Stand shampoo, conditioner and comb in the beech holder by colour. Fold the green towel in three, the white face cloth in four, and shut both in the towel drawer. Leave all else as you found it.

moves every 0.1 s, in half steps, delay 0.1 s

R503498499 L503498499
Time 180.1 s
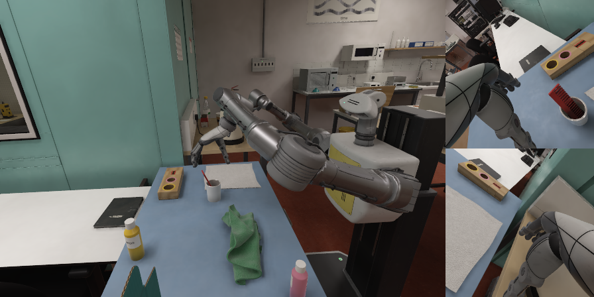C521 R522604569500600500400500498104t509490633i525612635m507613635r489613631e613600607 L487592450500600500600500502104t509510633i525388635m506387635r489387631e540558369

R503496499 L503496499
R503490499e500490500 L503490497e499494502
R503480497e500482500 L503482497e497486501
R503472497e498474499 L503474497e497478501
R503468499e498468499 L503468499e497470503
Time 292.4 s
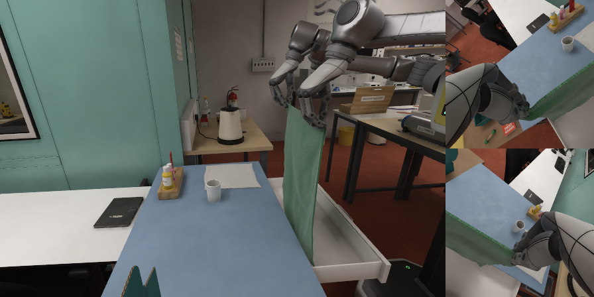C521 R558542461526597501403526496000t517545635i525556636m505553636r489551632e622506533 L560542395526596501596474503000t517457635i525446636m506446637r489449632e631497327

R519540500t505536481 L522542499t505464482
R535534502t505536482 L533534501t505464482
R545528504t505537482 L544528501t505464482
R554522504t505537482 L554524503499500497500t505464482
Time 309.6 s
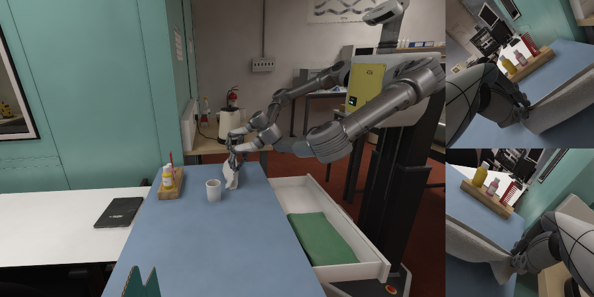C521 R510621549473596499404473497000t517541635i525557637m507558637r489552632e599562622 L512621494473596500596527504000t517459634i528444636m506441636r489448632e580562412

R573544503499500521500t505537482 L574544501499500521500t504465483i492521490e530552498
R567550503499500521500t505537482 L568548501499500521500t504465484e533554503
R563554502499500521500t505537482m499487493 L563550502499500521500t504466484e533554508
R561552501501500522500t505537482e556548499 L559552500499500521500t504466483e534552512
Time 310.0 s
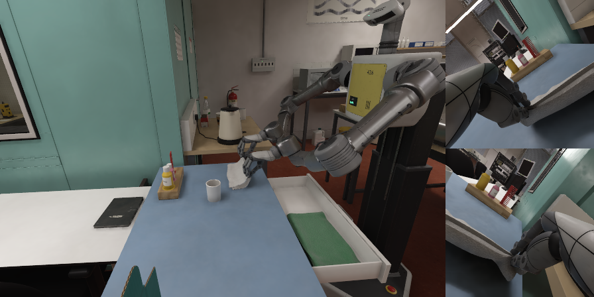C521 R527631549456590498410456497000t517542635i525558637m507558637r489552632e613575626 L530631495456590499590544503000t517459634i528443636m506441636r489448632e587574411

R561552501501500522500t505537482m498487493e553546496 L559552500499500521500t504466483i492522490e533550514
R555550501500500519500t505537482e549542494 L555548501499500521500t504466483
R535532502500498513500t505537482 L534530500t504466484
R513512498t505537482 L511510500499500504500t504466484m500512494
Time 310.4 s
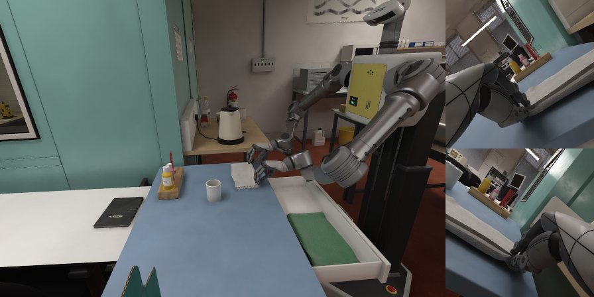C521 R538640550444583499417444497000t517542635i525558637m507558637r489552632e625584625 L540640495444583499583556503000t517458634i527443637m506441636r489448632e594585414

R503504499500500500500t505537482 Lt504466484
Rt505537482 Lt504466483i493523489
Rt505537482 Lt504466483m499513493
Rt505537482 Lt504466483i493524489
Rt504533484i495480491m500489494r500501500 L501498496t504470486i495521491m499511494r500499500
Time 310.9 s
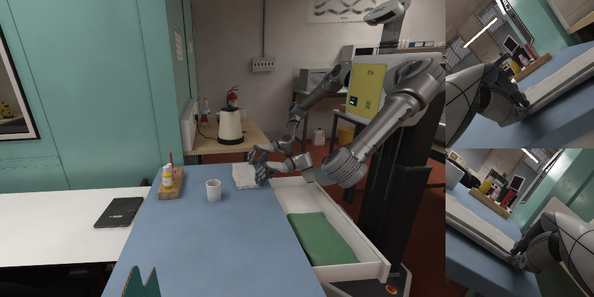C521 R539641550443582498418443497000t517542635i525558637m506557636r489552632e626586625 L541641495443582498582557503000t517458634i526442637m506441637r489448632e595586414

R502498501t501516493i498492496m500499497r500508500 Lt501486494i498508496m500502497r500492500
R501496503t499496498i499509500m500510499r500515500 L502498494t499505499i500492500m501492499r500485500
Rt498489499i498515500m499512499r500517500 L504496495t498512500i500488499m501489499r500483500
R504494501t498486500i499516500m500511500 L504494495t498514500i499484499m501490499r500489500
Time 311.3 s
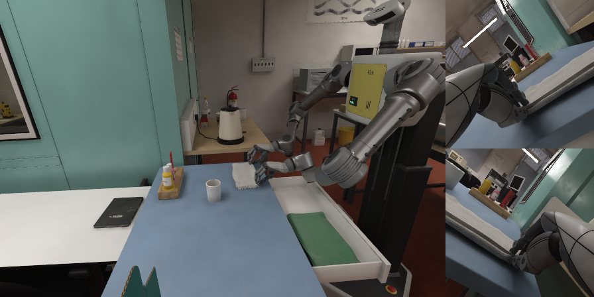C521 R539641550443582498418443497002t517542634i527560636m507561635r489559632e626585625 L541641495443582498582557503003t517458634i526439637m506438636r489441632e595586414

R506490500t498490501i499508499m500506500r500506500 L506490496t498510501i499492499m500494500r500494500
R510486502t499497501i499501499m500501500 L510486497501500498500t500503500i500499499m500499500
R513480500501500498500i499497499 L513482498t500499500
R517472500499500496500t500501500 L517474500501500498500
